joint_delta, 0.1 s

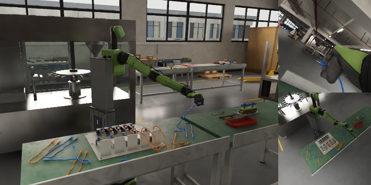R joints -17 71 52 -68 113, 183 -876 1122, -22 -61 -76, -30 -70 65, 0, tips 19 37 105, 19 56 107, 7 45 62, -10 43 56. Torso joints 893. Base. Camera -1326 -1681 1629, 69 68 -24, 70 -71 1

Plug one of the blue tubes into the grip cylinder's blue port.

R537511487463495501t504525481i506475479m500500500r500500500 B500500500
